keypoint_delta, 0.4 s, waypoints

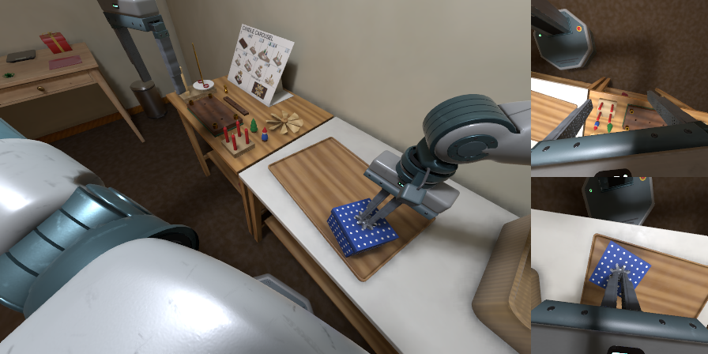R 260 405 193, 0 100 0, -62 0 78, 9. L -279 219 495, 0 100 0, -86 0 51, 128. Base. Camera 525, 0 79 61, 100 0 0

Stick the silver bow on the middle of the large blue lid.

R483419470544501445455501555 L499499499501500501501500501 B500500500
